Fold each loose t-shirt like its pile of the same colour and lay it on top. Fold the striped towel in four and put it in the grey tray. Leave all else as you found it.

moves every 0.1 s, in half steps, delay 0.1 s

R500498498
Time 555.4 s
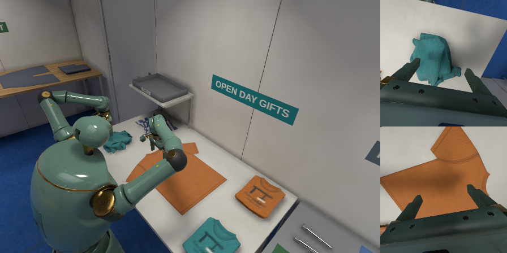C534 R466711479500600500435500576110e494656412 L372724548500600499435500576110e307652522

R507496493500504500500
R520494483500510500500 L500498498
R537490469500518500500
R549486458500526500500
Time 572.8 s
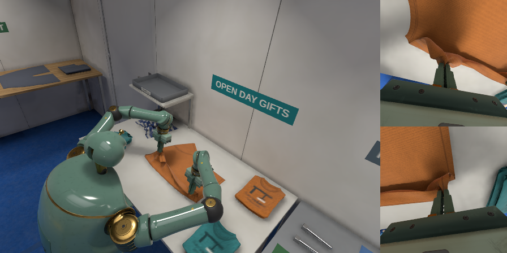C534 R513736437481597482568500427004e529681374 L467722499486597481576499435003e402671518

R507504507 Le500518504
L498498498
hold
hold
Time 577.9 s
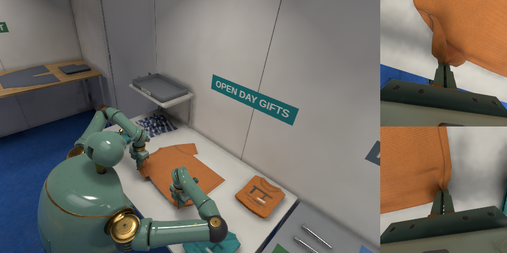C534 R499745423501600500569500427004e532687358 L439732474493600494579501438003e385669521

hold
hold
R502494504498500500500 L505488505
R507490507498500502500 L509476511
R511486511497500504500 L516466518500502500500
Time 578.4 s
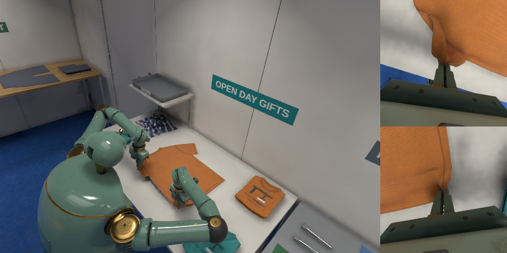C534 R499744423500600500569500427004e532687358 L439731474493600494579501438003e385668521

R514484512495500505500 L521462522500504500500
R516482514495500505500 L523462525500504500500
R514482514495500507500 L526464527502504500500
R514484514495500507500 L528470529502504500500e514496496
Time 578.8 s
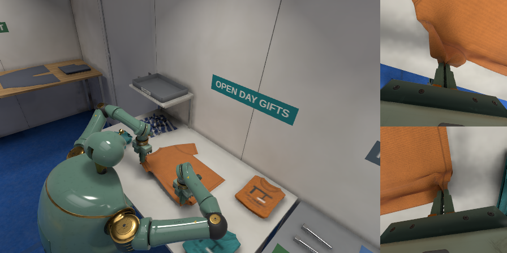C534 R502741426497600497569500427004e532685360 L444723479493600494578501437003e385665520

R514488514495500505500 L527478527500504500500
R516492514495500505500 L526484527500504500500
R514494512495500507500 L526488527502504498500
R513496510493502507500 L528498529502504498500
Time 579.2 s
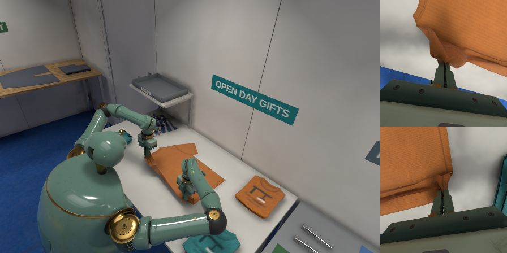C534 R506739429492599493569500427004e532684364 L450718485493600494576501435003e388664519

R511500511491500509500 L530506529503504496500
R511504511491500509500 L530516529505506495500
R509504509491500509500 L530526529505506493500
R509506509491500509500 L530534529505506493500e517536508
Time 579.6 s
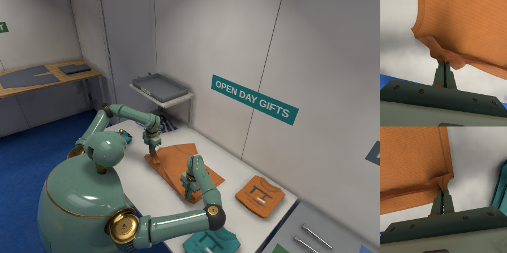C534 R509739432486598487568500427004e531683368 L456720491495600496573501432003e391665519

R509508509491500509500 L527536527505506493500
R509508509491500509500 L527534527505506493500
R509506509491500509500 L529532525505504495500
R509506509491500509500 L529532525505504495500e514506498
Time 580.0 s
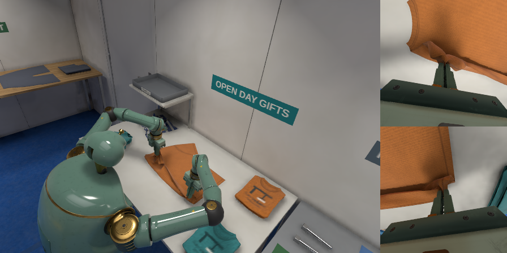C534 R511740434479596480568500427004e530684372 L462728497499600500570500429003e394672520

R509508509491500509500 L527532525505504495500
R509508507493500509500 L527530525505504493500e514508498
R509508507493500507500 L527530525503504494500e514508498
R507508509493500507500 L527530525503504496500
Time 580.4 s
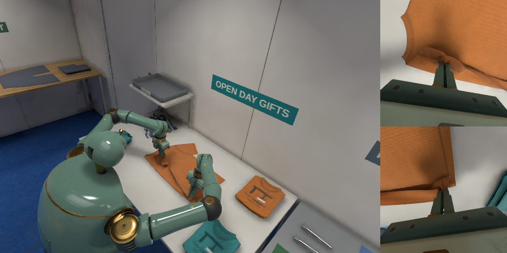C534 R513742436472592474568500427004e529684378 L469735503502600503568501427003e398674520

R507510509493500507500 L527532523505504495500
R507510507493500507500 L525532521505504495500e514514498
R507508505493500507500 L523528519503502496500e512504497
R504506503495500507500 L516522516503502496500e512502497
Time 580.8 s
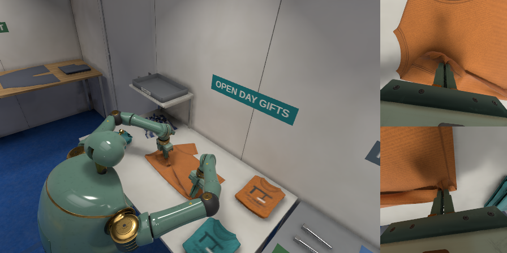C534 R515744438467589469568500427004e527685383 L475742508505600506566501425003e401677520

R504504503497500504500 L511516511e506508499
R502502502 L507508505502502498500
hold
hold
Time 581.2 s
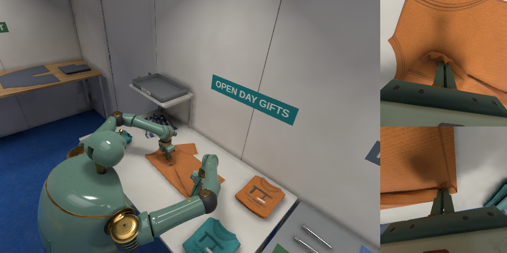C534 R516745439463587466568500427004e526686386 L478746511507599508565501424003e403678519

hold
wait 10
R502500500 L504498503
R506500503498500500500 L509498509502500498500
R509502505 L511500511
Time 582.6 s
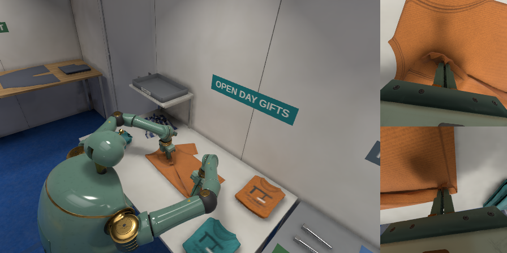C534 R516746439464587466568500427004e526686386 L478746511507599508565501424003e403678519

R508502503 L512500513501500496500e504514501
R508500501 L511498511503502496500e500524504
R506500503 L509498511e500526504
L505500507502500498500
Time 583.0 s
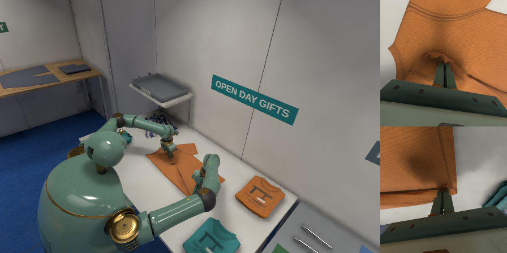C534 R518746440463586465568500427004e525686388 L481746514510599509564501423003e404681519

hold
hold
hold
R500500500
hold
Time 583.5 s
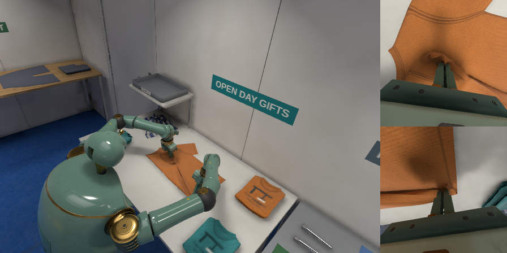C534 R519746440464586465568500427004e525686389 L481746514511599510565500424003e404683520

R500500498500500500514 L500498500500500500515
R500498498500500500508 L500498500500500500509
hold
hold
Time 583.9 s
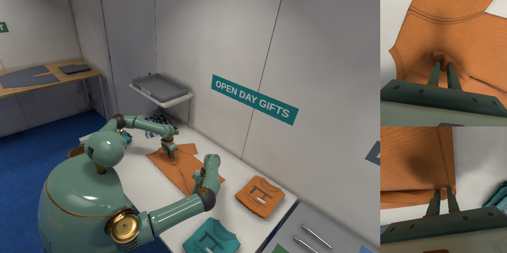C534 R519746440463586465568500427014e525686389 L482746515511599510565500424012e404683520

hold
hold
R498500500500498500512 L500498498500500500512
hold
hold
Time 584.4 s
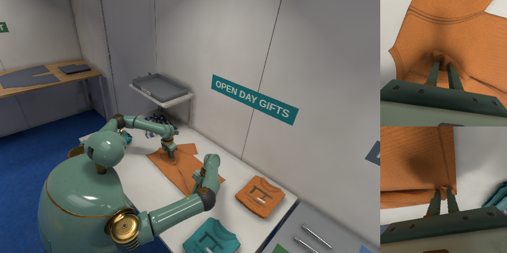C534 R519746440464586465569500428024e525686389 L482746515511599509565500424024e404683519

R500498498
R500498498502502500512 L498500498500500500512
hold
R500500500500500500500
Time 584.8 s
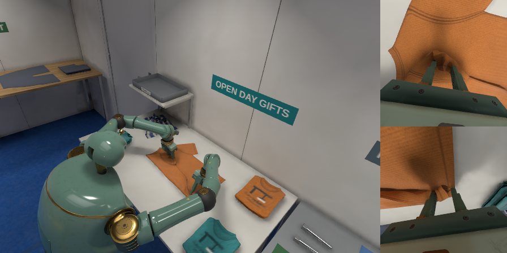C534 R519746440463587466568500427036e525686389 L482746514511599509565500424036e404683519

L500498500
hold
R498498498
hold
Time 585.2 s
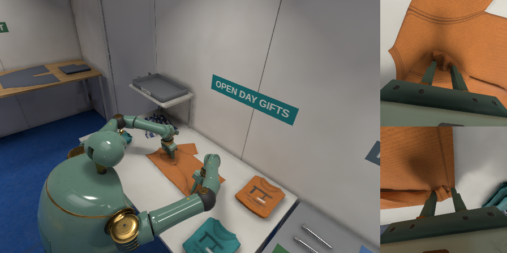C534 R519746440463586465569500427036e525686389 L482746515510599509565500424036e404683519

hold
hold
R504488501503500496500 L498488500
R507478507509500491500 L498476498502500498500e496478499
R511466511514500486500 L500462498503500496500e494466497
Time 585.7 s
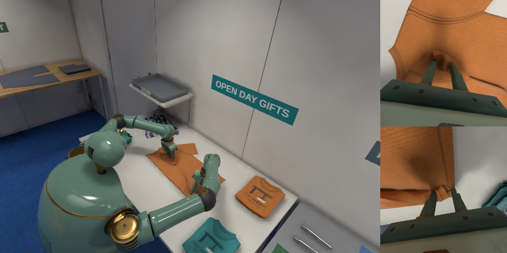C534 R519745441465587466569500427036e525686388 L482745515510599509565500424036e404683519

R516458512516500482500 L500454500503500496500e495462495
R520450514518500480500 L500448500503500496500e492470497
R518448516520500479500 L500444500505500495500
R520446518521500477500 L500444500505500495500
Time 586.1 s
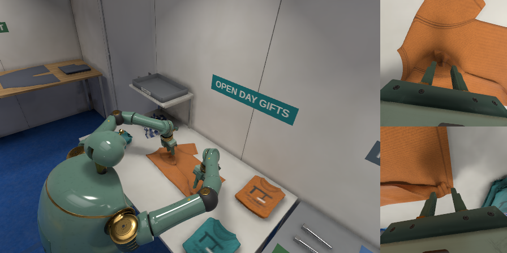C534 R522737443476594477569500427036e526680384 L482736515514598512565500424036e403676519

R520444518521500477500 L500442500503500494500
R518448516520500479500 L498446500503500494500
R516452516518500482500 L500452500503500496500
R516462512516500484500 L500460498504500498500
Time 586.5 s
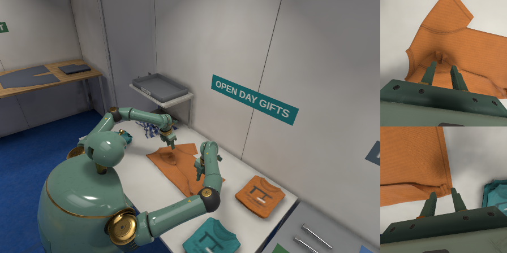C534 R527726447491599491569500427036e527674379 L482725515518597515565500424036e400669518

R511472509511500489500 L500470498504500498500
R504484503505500495500 L500484498
R500494500502500498500
hold
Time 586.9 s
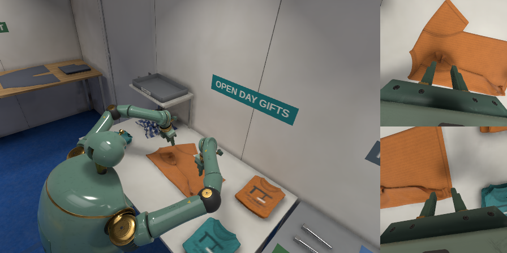C534 R529719449500600500569500427036e526671377 L482718515520597517565500424036e399666517

hold
L498498500
hold
hold
L498498500
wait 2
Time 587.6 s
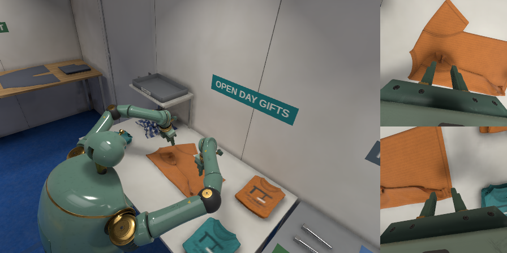C534 R529720449500600500569500427036e527671377 L482718515520597517565500424036e399666517

hold
L485496496498500500500e491506505
L467496492498500502500
L446496488497500504500
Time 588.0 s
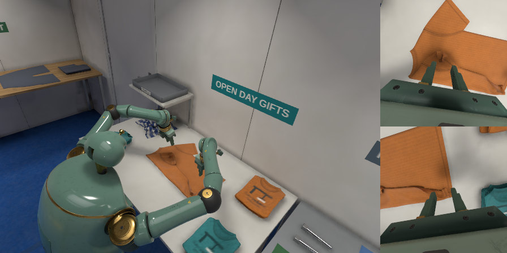C534 R529720449500600500569500427036e527671377 L480718515519597516565500424036e398666517

L436494484497500504500
L425492481495500507500
L419490482495500507500
L417490480495500507500e438500506
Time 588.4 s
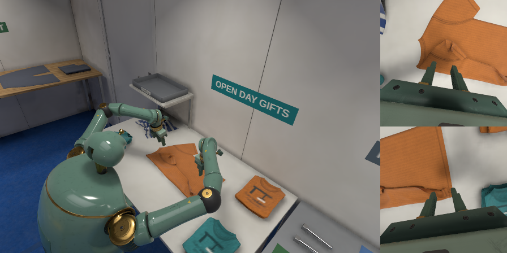C534 R529720449500600500569500427036e526671377 L466717512516598513565500424036e388665519

L415492480493500509500
L415494480493502509500
L417492480493500509500
L421492482495500509500
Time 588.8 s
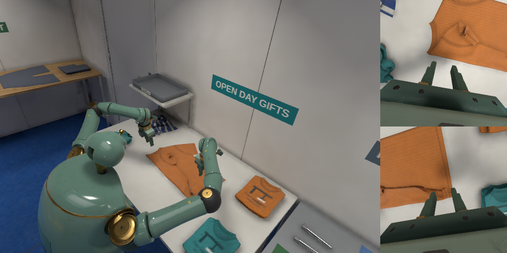C534 R529720449500600500569500427036e527671377 L448715508512599509564500423036e373665520

L429492483495500507500
L442494487497500506500e455512497
L456496489497500504500
L477498493
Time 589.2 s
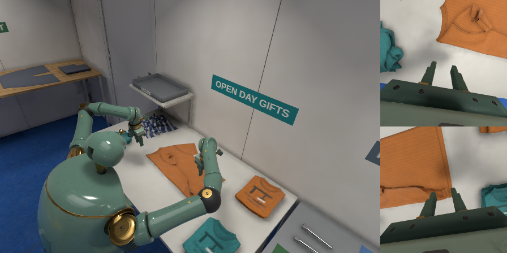C534 R529719449500600500569500427036e527671377 L435714505508599506564500424036e361666519

L492498497
hold
L500500500500500502500
hold
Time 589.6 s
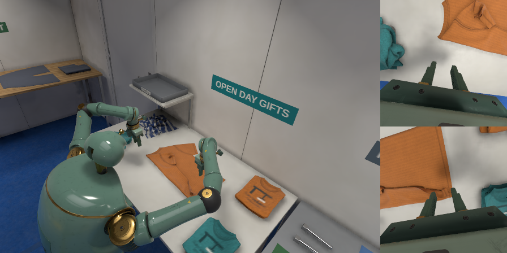C534 R529720449500600500569500427036e526671377 L433713504507600505565499424036e359667519

hold
hold
L498498500
L494496503500498500500
L491496507500496500500
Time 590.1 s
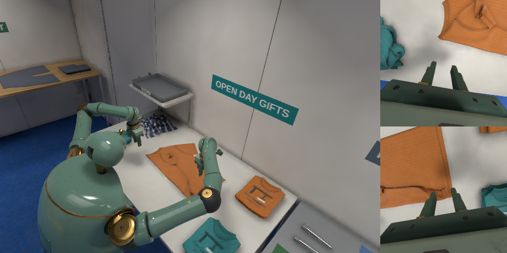C534 R529720449500600500569500427036e526671377 L433713504506600506565500424036e359667519

L487496512502494500500e483494494
L484496516502490500500e479494493
L478494519502488498500e475498491
L475492523500488498500e469500490
